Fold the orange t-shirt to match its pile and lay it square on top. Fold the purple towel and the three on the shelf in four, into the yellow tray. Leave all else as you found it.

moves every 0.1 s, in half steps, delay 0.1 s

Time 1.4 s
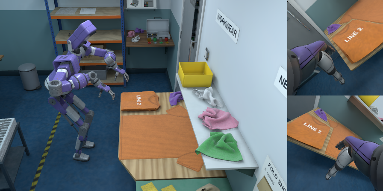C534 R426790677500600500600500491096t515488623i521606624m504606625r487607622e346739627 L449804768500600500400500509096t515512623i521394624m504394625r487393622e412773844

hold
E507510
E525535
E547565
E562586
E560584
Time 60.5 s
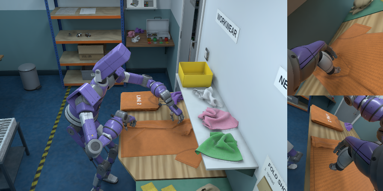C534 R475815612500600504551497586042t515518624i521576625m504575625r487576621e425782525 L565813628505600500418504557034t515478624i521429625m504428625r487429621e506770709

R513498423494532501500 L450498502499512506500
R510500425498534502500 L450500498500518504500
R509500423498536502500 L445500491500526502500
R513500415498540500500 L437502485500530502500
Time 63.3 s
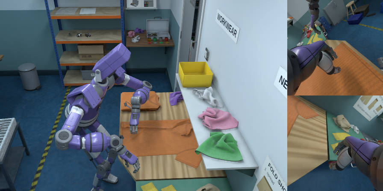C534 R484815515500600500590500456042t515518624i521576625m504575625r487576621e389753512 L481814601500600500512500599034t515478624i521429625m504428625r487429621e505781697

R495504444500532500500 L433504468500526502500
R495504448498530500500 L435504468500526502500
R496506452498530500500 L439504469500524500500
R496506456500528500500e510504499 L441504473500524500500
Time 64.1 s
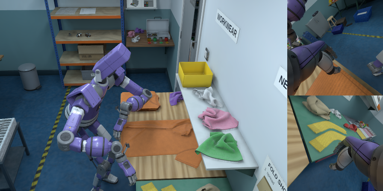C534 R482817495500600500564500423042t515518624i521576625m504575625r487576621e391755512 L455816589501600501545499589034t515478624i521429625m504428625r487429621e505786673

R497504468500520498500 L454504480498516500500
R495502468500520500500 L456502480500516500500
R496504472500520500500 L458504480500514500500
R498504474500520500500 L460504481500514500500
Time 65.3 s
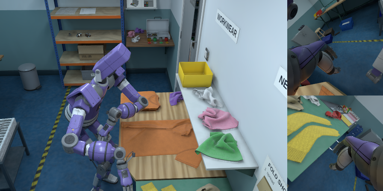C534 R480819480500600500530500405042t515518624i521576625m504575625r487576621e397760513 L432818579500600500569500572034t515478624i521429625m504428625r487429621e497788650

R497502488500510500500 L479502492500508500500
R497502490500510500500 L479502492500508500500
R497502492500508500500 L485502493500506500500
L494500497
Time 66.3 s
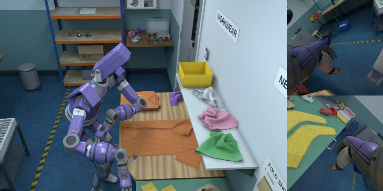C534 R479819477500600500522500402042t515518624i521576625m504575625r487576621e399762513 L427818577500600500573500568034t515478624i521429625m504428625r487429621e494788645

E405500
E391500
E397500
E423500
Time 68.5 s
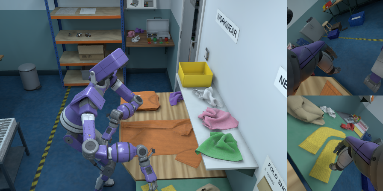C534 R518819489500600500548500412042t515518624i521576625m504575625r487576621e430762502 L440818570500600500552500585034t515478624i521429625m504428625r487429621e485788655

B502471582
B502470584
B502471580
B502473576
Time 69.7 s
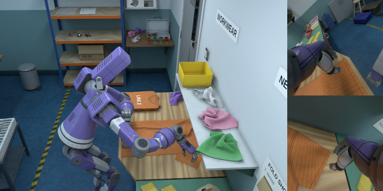C534 R578819544500600500588500453042t515518624i521576625m504575625r487576621e499762507 L469818570500600500497500600034t515478624i521429625m504428625r487429621e461788665

hold
hold
hold
hold
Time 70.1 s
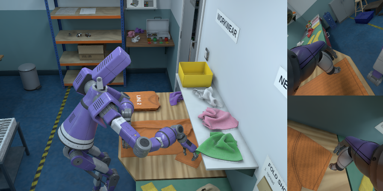C534 R579819546500600500589500454042t515518624i521576625m504575625r487576621e500762507 L470818570500600500496500600034t515478624i521429625m504428625r487429621e461788665

R507512497 L502514490
R514526492500502500500 L503528482
R518538491500504500500 L506540477
R520542490500504500500 L507546475
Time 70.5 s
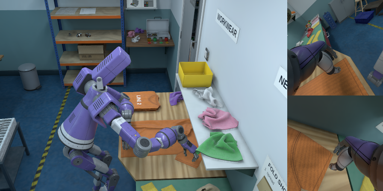C534 R581822545500600500588500453042t515518624i521576625m504575625r487576621e501763508 L470821568500600500495500600034t515478624i521429625m504428625r487429621e460789663

R518544493500504500500 L504548478
R511542494 L503546484e479528484
R505538495 L502540490e470534486
R503534496 L499534494e474528489
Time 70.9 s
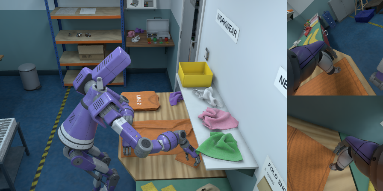C534 R584831543499600500587501451042t515518624i521576625m504575625r487576621e502767512 L471831564500600500496500600034t515478624i521429625m504428625r487429621e458793659

R502526498 L500526498
R502520500 L500518500
L500510500
Lt499500500
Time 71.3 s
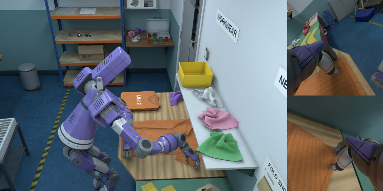C534 R585836543500600500587500451042t515518624i521576625m504575625r487576621e502770514 L471836563500600500495500600034t515478624i521429625m504428625r487429621e454797658

hold
Lt500500501
Rt500502500i500498500m501498500r500498500 Lt500498500i500502500m500502500r500502500
Rt500505500i500495500m500496500r500495500 Lt500496500i500504500m500505500r500504500
Rm500496500 L502504502t500495500i500504500
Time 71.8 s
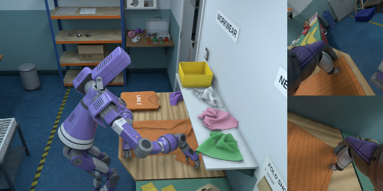C534 R585836543500600500587500451040t515519624i521574625m504574625r487575621e502770514 L471836563500600500495500600033t515478624i521430625m504430625r487430621e454797658

Rt500504500i500495500m500496500r500495500 L501504504i500504500m500505500r500504500
R498506500t500504500i500495500m500496500r500496500 Lt500496500i500504500m500505500r500504500
Rt500504500i500495500m500496500r500496500 L499506504t500495500i500504500m500505500r500504500
Rt500504500i500495500m500496501r500496500 Li500505500m500505500r500504500
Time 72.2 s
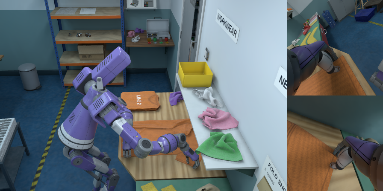C534 R585836543500600500587500451030t515523624i521568625m504568625r487569621e502770514 L471836563500600500495500600024t515474624i521435625m504436625r487435621e454797658

Rt500505500i500495500m500496501r500496500 L499506504t500495500i500505500m500505500r500504500
Rt500505500i500495500m500496500r500496500 Lt500494500i500505500m500505500r500504500
Rt500505500i500495500m500495500r500496500 L502506502i500505500m500505500r500504500
Rt500506500i500495500m500496500r500496500 L502506502t501494500i500505500m500505500r500504500
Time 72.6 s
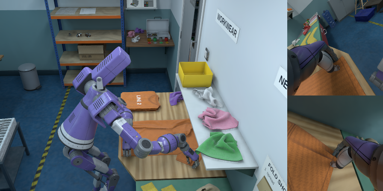C534 R585836543500600500587500451021t515527625i521562625m504563625r487564621e502770514 L471836564500600500495500600014t514471625i521441625m504442625r487440621e454797659

Rt500506500i500494500m500496501r500496500 L501506504t501493500i500505500m500505500r500504500
Rt500506500i500494500m500496501r500495500 Lt500493500i500505500m500505500r500504500
Rt500506499i500494499m500495500r500495500 Lt500492499i500506500m500505500r500504500
Rt500507500i500493500m500495500r500495500 L501508504t500498499i499506499m500505500r500504500
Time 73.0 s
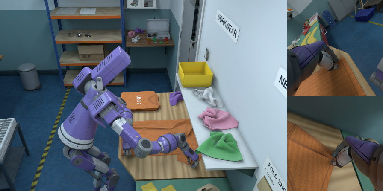C534 R585836543500600500587500451010t515532625i521556626m504557625r487558621e502770513 L471836565500600500495500600004t514466625i522447626m504448626r487445621e454797659

Rm500495500r500495500 Lt501496499m500503500r500505500
Rt500507499i500493498m500495500r500495500 L501508504t502480493i499509496m500505497r500506500
Rt500504499m500495500r500495500 Lt504465485i498517492m501509494
Ri500497499m500494499r500495500 Lt507455476i498523487m501512492
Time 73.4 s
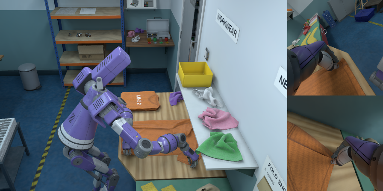C534 R585836543500600500587500451002t515534626i521550625m504552626r487552622e502770513 L471836565500600500496500600000t514465625i521450625m504450626r487451622e453797660

Rt500514496i500494498m500497498r500496500
Rt503530488i499486494m501494496 Lt506458476
Rt505543478i497478488m501490493
Rt506546475i498475487m501488493 L500506502
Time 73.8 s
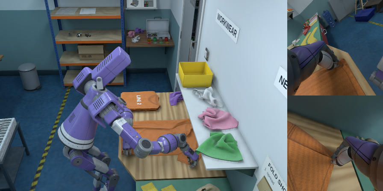C534 R585836543500600500587500451001t515534625i520549625m504551625r487547622e502770513 L471836565500600500496500600000t515462625i521449625m506448626r487453621e453797660

R500502498498500500500 L500504502
R500496500498498500500 L500502502498500502500
R500488502496496497500i497474486 L500498502496500501500
R499480504496496497500t505544475m502490495 L499494504494500499500
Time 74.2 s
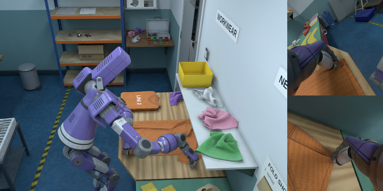C534 R585836543500600500587500451000t516537625i521550626m504548624r487547622e502770513 L471836565500600500496500600000t515462625i521449625m506448626r487453621e453797660

R501474508494496497500i496473485 L499490504494500499500
R500468512494496497500 L499488504494500501500
R499466516494494497500t506542476 L501486506494500501500
R501464518494494497500m503491495 L499486508494500499500
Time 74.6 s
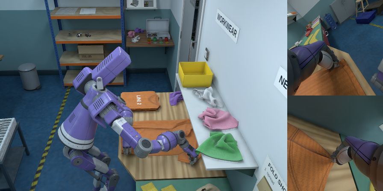C534 R585830545503600496589496455000t515540624i522552626m502547624r487547622e502768512 L471834566500600495496505600000t516462625i521449625m506449626r487453621e452798663

R500462522492492497500 L498484510492500499500
R499460526493490495500 L500484510490500500500
R498460534489486492500 L499484514486500501500
R498458544488480490500 L499486518484500501500
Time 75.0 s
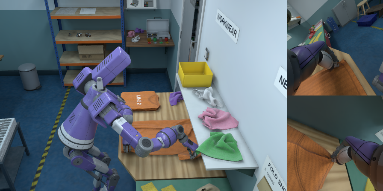C534 R585822549507599491591490461000t515541624i522552626m502547624r487547622e503767513 L471830568501599489496511599000t516462625i521449625m506449625r487453621e451798666

R497460558486476489500e512496512 L498484524482500499500
R496462564486476489500e515498519 L499484528482500499500
R496462575486478489500m503490494e519506528 L498486532482500499500
R495462580486478489500 L498486534482500499500
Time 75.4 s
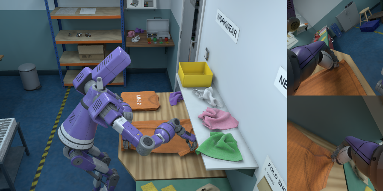C534 R585814559516597484595481475000t515541624i522552626m502547624r487547622e505766515 L471827572501597478496523597000t516462625i521449625m506449625r487453621e446798674

R495466580487480492500 L498488534484500501500
R495466580487480492500 L498488532484500501500
R494472576489482492500 L498490530486500499500
R495474570491484492500 L497492530488500500500
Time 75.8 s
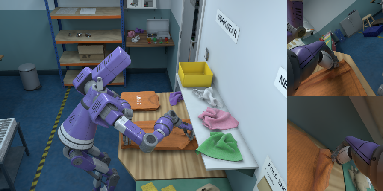C534 R584806578526594477596472494000t515542624i523552626m503547624r487547622e509769523 L470824579501593464496536593000t516462624i521449625m506449625r487453621e440797683

R497478560493488493500 L497494526490500500500
R496484552493488495500 L498494520492500501500
R498490534 L500496512
R500496512 L499498506498500500500
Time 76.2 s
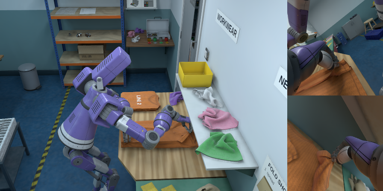C534 R583801590533591474594467505000t515542624i523552626m503547624r487547622e513771531 L470823584502591458496542591000t516462624i521449625m506449625r487453621e435796689

hold
hold
hold
hold
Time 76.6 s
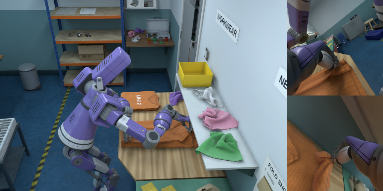C534 R583801590533591474594467505000t515542624i523552626m503547624r487547622e513771532 L470822584502591458496542591000t516462624i521449625m506449625r487453621e434796690

hold
hold
hold
hold
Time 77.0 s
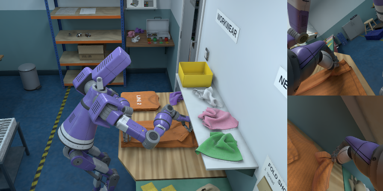C534 R584801590533591474594467505000t515542624i523552626m503547624r487547622e513771532 L470823584502591458496542591000t516462624i521449625m506449625r487453621e434796690

hold
hold
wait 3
R500494500494498499500
R500488500490494498500e506486501 L500498500498500500500
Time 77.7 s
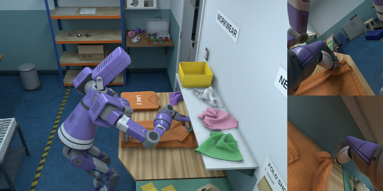C534 R584801590533591474594467504000t515542624i523552626m503547624r487547622e513771532 L470822584502591458496542591000t516462624i521449625m506449625r487453621e434796690

R499484504486492497500 L500498502496500499500
R499482504484492499500 L500498502496500501500
R497480506482492499500 L499498504496500501500
R497478506482492499500 L501498504496500499500
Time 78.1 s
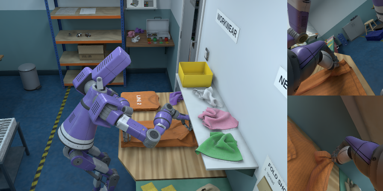C534 R584798590535588468594467512000t515542624i523553626m503547624r487547622e514768533 L470822584502590456496544590000t516462624i521449625m506449625r487453621e433796690

R497480508480490498500 L499498504494500499500
R498482510478488498500 L499498506494500499500
R498484512474488497500 L499498508494500499500
R497484514474488497500 L501500508494500501500
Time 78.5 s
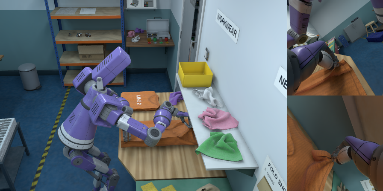C534 R583793591539582458592468523000t515542624i523553626m503547624r487547622e516767535 L470822585502588453496547588000t516462624i521449625m506449625r487453621e432796692

R495488515472486499500 L501500508494500501500
R497490516472486499500 L499500508494500501500
R497496518474486497500 L498500510492500499500
R498500524476486498500 L498502512492500499500
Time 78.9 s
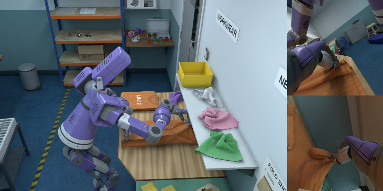C534 R583790594545572447589473538000t515542624i523553626m503547624r487547622e517765538 L469821587502586449496551586000t516462625i521449625m506449625r487453621e429796693

R498506534480488498500 L497504514492500501500
R497510548482488499500 L499504516490500500500
R495516560484488499500e509504550 L498506520488500500500
R496520568486488497500e508504558 L498510524488500500500
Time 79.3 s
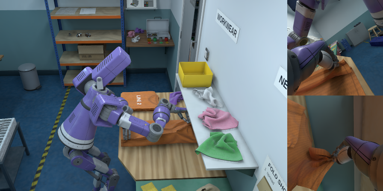C534 R582791599550564441585478548000t515543624i523553626m503547624r487547622e519766544 L469822589502583444496556583000t516462624i521449625m506450625r487453621e425797694

R495524572486490497500e504508564 L498510524490500500500
R495526572486490497500e502510565 L498510522490500500500
R496528566486488499500 L498510520490500500500
R495528558488488500500 L497512518490500500500e477504502
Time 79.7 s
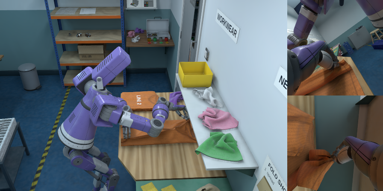C534 R582795614555556439580483557000t514544623i523553626m503548625r487547622e520767557 L469823593502578438497562578000t516462624i521449625m506450625r487453621e419798695

R497530548492492501500 L499512516490500498500e482504501
R498532542494496501500 L497512514490500498500
R499534536496500501500 L498512512492500501500
R498538534498500502500 L498512510494500501500
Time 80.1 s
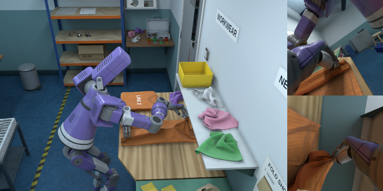C534 R581802626559551438577488563000t514544623i523553626m503548625r487547622e519770568 L468826597503573431497569573000t516462624i521449625m506450625r487453621e414799695

R496540532498500502500 L500512510494500499500
R499542528 L501512508494500499500
R499542526498500502500 L499514508494500501500
R498542522 L499512506494500501500
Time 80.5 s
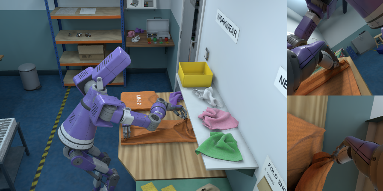C534 R581810633559550436577490563000t514544623i523553626m503548625r487547622e516773576 L468828599503569428497572569000t516462624i521449625m506450625r487453621e412801694

R498540520498498502500 L499512506
R499538516 L499510506496500499500
R499536514498500502500 L499512504496500499500
R500534512 L499510504496500499500
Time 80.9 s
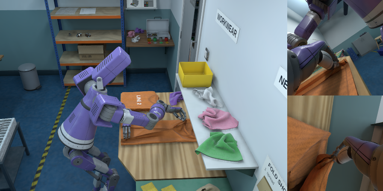C534 R581818637558550436577492563000t514544623i523553626m503548625r487547622e512776583 L468830600503567426497574567000t516462624i521449625m506449625r487453621e410802692

R498530510 L501508504496500499500
R499524508 L500508502
R499514504 L500504500
R500506502500498500500
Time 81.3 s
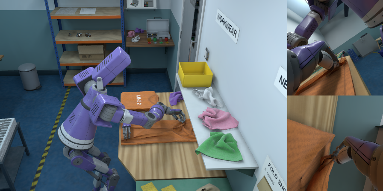C534 R581824639558550435577493563000t514544623i523553626m503548625r487547622e509778587 L468832601503565424498576565000t516462624i521449625m506449625r487453621e409803691

hold
hold
hold
hold
hold
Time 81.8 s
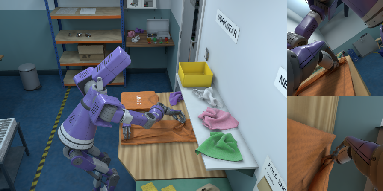C534 R580825639558550436577493564000t514544623i523553626m503548625r487547622e509778587 L468832601503565424498576565000t516462624i521449625m506449625r487453621e409803691

R500500502498500500500t506536478i495472485m502490494 L500500502t505460477i498523487m499512493
R500502502494500499500t504522488i497485493m501499497r499508501 L500498502t503473487i499512494m499504497r500493501
R499504504494500497500t501493500i498506499m500516501r499517501 L500496502t500498497i500493499m499488500r499486501
R499506504494500497500t500472503i499524500m499520500r499524500 L500496502t500516500i500482500m500480501r499478501
R497506504496500497500t502468504i500520501m500518501r500516500 L500496502t500520501i500481500m500483500r501485500
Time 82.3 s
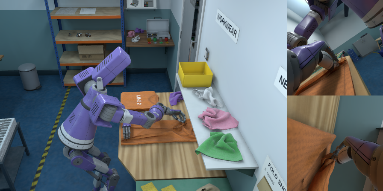C534 R581825640559547434577494564000t513549621i521551625m504553624r486555622e508778589 L468832601503565424497576565000t515460623i521446625m504447625r487446622e409803691

R497504506494500497500t501479502i500516500m500513500r501510499 L500496502i500485500m500487500r501491499
R499504504494500497500m500506500r501506499 L500496502t499507500i500495500m500495500r501495499
R499504504494500497500 L500496502t500501500
R499506504496500497500 L500496502i500501500
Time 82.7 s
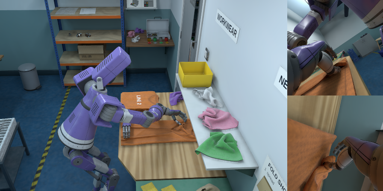C534 R580826640560544432577494564039t515519625i521573625m504574625r487573622e507779592 L468831602503565424497576565037t515479624i521427625m504428625r487430622e409803692

R497506504496500497500
L500498500
R500500500498500498500
hold
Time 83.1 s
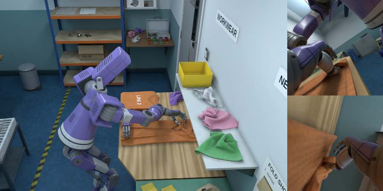C534 R580827641560541431577495564040t515519625i521574625m504574625r487575621e505779594 L468830602503565424497576565036t515479624i521428625m504428625r488428621e409802692

hold
hold
R500500502 L500500502
R498500510502500502500 L501498504
R499500516 L501496508504498501500
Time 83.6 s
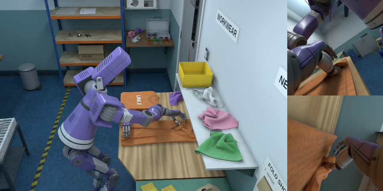C534 R580827641560540431577494564040t515519625i521574625m504574625r487575621e505779594 L468830602503565424497576565036t515479624i521428625m504428625r488428621e409802692

R498498522504500503500 L500494512506498501500
R496496522 L499494516506498501500
R496494520504500501500 L499492518508498499500
R494494519506500503500 L500492520508498499500
